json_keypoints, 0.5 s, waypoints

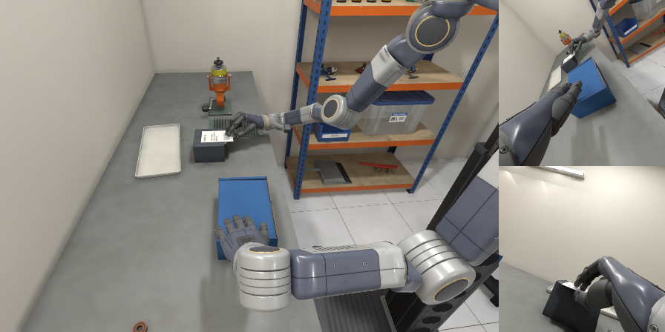R 584 -352 79, 73 51 -45, 49 6 87, 4, tips 15 37 125, 24 56 126, 6 56 126, -10 40 66, -22 39 59. L 499 189 95, 4 -13 -99, -25 96 -14, 30, tips 55 -104 74, 26 -143 97, 4 -153 102, -17 -145 97, -40 -123 85. Base. Camera 494 525 616, 2 -79 -61, -100 -3 1
{"right": {"points": [495.7, -413.1, 133.6, 577.5, -352.7, 68.6, 589.5, -351.2, 89.8], "thumb": [15.4, 36.6, 124.8], "index": [23.7, 55.8, 125.9], "middle": [6.2, 56.1, 126.1], "ring": [-10.0, 40.1, 65.8], "little": [-21.6, 38.7, 59.1]}, "left": {"points": [494.3, 204.7, 213.3, 492.3, 212.3, 91.1, 505.0, 164.9, 98.0], "thumb": [55.3, -103.6, 74.1], "index": [26.5, -143.1, 97.1], "middle": [4.4, -153.2, 101.8], "ring": [-17.5, -144.6, 97.1], "little": [-39.8, -122.7, 84.6]}, "base": [0.0, 0.0, 0.000]}

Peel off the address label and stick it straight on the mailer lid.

{"right": {"points": [496.0, -412.9, 133.2, 578.7, -352.3, 69.9, 588.8, -351.1, 87.7], "thumb": [16.5, 51.3, 120.0], "index": [22.4, 47.6, 122.8], "middle": [5.5, 47.0, 122.0], "ring": [-10.0, 40.0, 62.8], "little": [-20.6, 38.7, 56.0]}, "left": {"points": [494.4, 204.7, 213.3, 492.5, 212.2, 91.0, 505.0, 165.0, 97.9], "thumb": [56.0, -103.5, 74.2], "index": [26.9, -143.4, 97.2], "middle": [4.2, -152.8, 101.9], "little": [-40.2, -122.9, 85.2]}, "base": [0.1, 0.0, 0.000]}
